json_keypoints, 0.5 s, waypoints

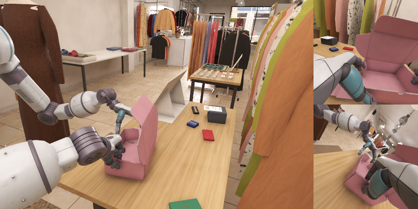R 747 -124 75, 24 21 -95, 13 96 25, 1, tips 22 43 152, 25 73 154, 9 55 79. L 762 109 71, 15 -68 -72, -99 -13 -9, 109, tips 21 7 153, 30 -123 154, 6 -123 154. Base. Camera 885 -743 581, 0 92 -38, 100 1 4
{"right": {"points": [718.7, -149.7, 188.8, 746.0, -133.8, 72.6, 748.8, -113.9, 77.8], "thumb": [22.2, 43.0, 152.1], "index": [24.5, 73.0, 154.5], "middle": [9.1, 55.4, 79.0]}, "left": {"points": [744.4, 190.7, 157.1, 698.5, 101.1, 65.3, 826.2, 117.5, 76.3], "thumb": [21.3, 6.7, 153.1], "index": [29.8, -123.1, 154.5], "middle": [6.1, -122.9, 154.4]}, "base": [0.0, 0.0, 0.000]}

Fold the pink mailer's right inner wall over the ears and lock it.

{"right": {"points": [718.8, -149.8, 191.7, 746.1, -133.4, 75.6, 748.8, -114.2, 80.6], "thumb": [24.2, 55.0, 148.1], "index": [26.5, 60.1, 149.8], "middle": [9.0, 55.1, 79.7]}, "left": {"points": [744.4, 190.5, 157.0, 698.7, 101.0, 65.2, 825.7, 117.2, 76.1], "thumb": [21.3, 6.2, 152.4], "index": [29.8, -122.6, 154.5], "middle": [6.0, -122.8, 154.5]}, "base": [0.1, 0.0, 0.000]}
